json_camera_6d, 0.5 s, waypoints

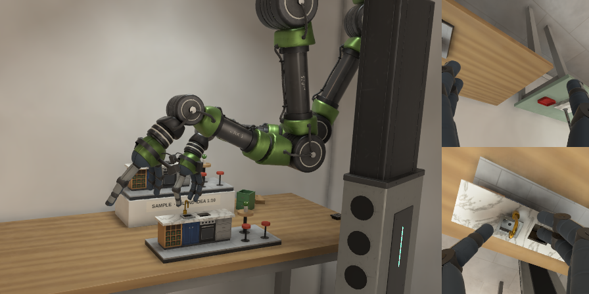R -110 164 1514, -11 96 25, 55 -15 82, 54, tips 0 -36 146, 12 35 147, -12 35 147. L -207 111 1140, -38 85 37, -54 12 -83, 126, tips 0 75 145, 12 -74 147, -12 -74 147. Base. Camera 580, 4 -99 -17
{"right": {"position": [-0.110, 0.164, 1.514], "rotation": [-0.826, -0.232, 0.514, 0.553, -0.153, 0.819], "gripper": 0.054, "thumb": [0.000, -0.036, 0.146], "index": [0.012, 0.035, 0.147], "middle": [-0.012, 0.035, 0.147]}, "left": {"position": [-0.207, 0.111, 1.140], "rotation": [0.750, 0.517, -0.412, -0.539, 0.117, -0.834], "gripper": 0.126, "thumb": [0.000, 0.075, 0.145], "index": [0.012, -0.074, 0.147], "middle": [-0.012, -0.074, 0.147]}, "base": [0.000, 0.000, 0.000]}

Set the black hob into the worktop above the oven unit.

{"right": {"position": [-0.063, 0.104, 1.576], "rotation": [-0.681, -0.238, 0.693, 0.728, -0.116, 0.676], "gripper": 0.058, "thumb": [0.000, -0.038, 0.146], "index": [0.012, 0.037, 0.147], "middle": [-0.012, 0.037, 0.147]}, "left": {"position": [-0.207, 0.111, 1.140], "rotation": [0.751, 0.516, -0.412, -0.539, 0.118, -0.834], "gripper": 0.126, "thumb": [0.000, 0.075, 0.145], "index": [0.012, -0.074, 0.147], "middle": [-0.012, -0.074, 0.147]}, "base": [0.000, 0.000, 0.000]}
